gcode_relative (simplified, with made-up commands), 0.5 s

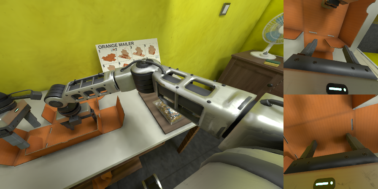R 471 99 16, 15 -1 -99, -4 -100 0, 95. L 446 255 91, -15 0 -99, -99 4 15, 84. Base. Head -26 42. Camera 113 -37 439, 67 -32 -67, -43 -90 0

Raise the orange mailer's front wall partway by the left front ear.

T1 G91 G1 X0.0 Y0.0 Z0.0 A0.0 B0.0 C0.0 S95.8
T2 G91 G1 X61.3 Y-1.6 Z29.5 A-0.2 B-9.5 C0.0 S95.8
